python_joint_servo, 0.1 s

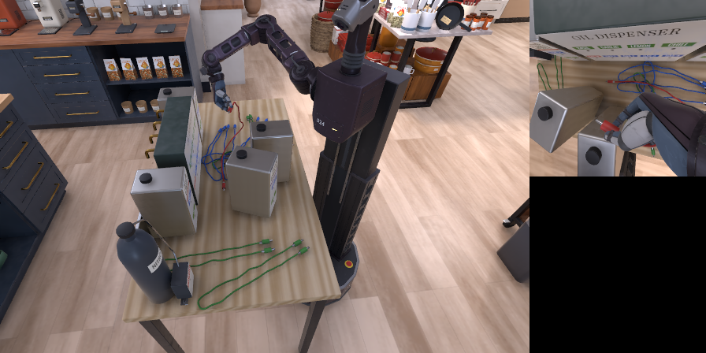R joints 52 115 -69 105 137 -75 55, 259 -385 1196, -11 93 -36, 29 -31 -90, 3, tips 16 28 105, 13 50 106, 6 38 53, -9 36 47, -18 35 43. Torso joints 834. Base. Camera 845 456 1830, -47 -52 -71, -73 68 0
arm.servo_j([0.914, 2.015, -1.210, 1.841, 2.387, -1.315, 0.966])
arm.gripper.move(0.003)
arm.move_thumb(0.016, 0.028, 0.105)
arm.move_index(0.013, 0.050, 0.106)
arm.move_middle(0.006, 0.038, 0.053)
arm.move_ring(-0.009, 0.036, 0.047)
arm.move_little(-0.018, 0.035, 0.043)
torso.move(0.834)
base.move(0.000, 0.000, 0.000)

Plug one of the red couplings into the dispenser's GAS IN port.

arm.servo_j([0.916, 2.018, -1.218, 1.835, 2.390, -1.318, 0.955])
arm.gripper.move(0.000)
arm.move_thumb(0.017, 0.058, 0.090)
arm.move_index(0.020, 0.020, 0.089)
base.move(0.023, 0.026, 0.048)
